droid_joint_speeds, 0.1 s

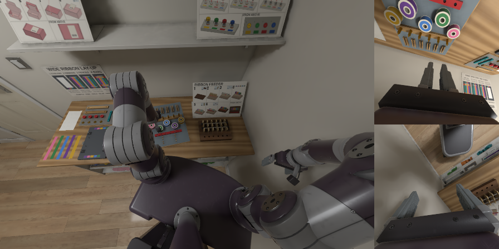R joints 31 -11 45 116 0 30 -31, 276 -318 308, 0 0 -100, 0 100 0, 94. L joints 33 2 68 101 5 -31 -2, 381 407 227, 51 39 -77, -60 80 0, 20. Torso joints 857. Base. Head 21 59. Camera 4 25 917, 48 18 -86, 36 -93 0

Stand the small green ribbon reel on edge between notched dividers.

[-0.01, 0.00, 0.00, 0.00, 0.00, 0.00, 0.02, 0.00, -0.06, 0.33, 0.16, -0.25, 0.16, -0.26, -0.14, 0.36, -0.001, 0.000, 0.000, 0.00, 0.00, 0.00]
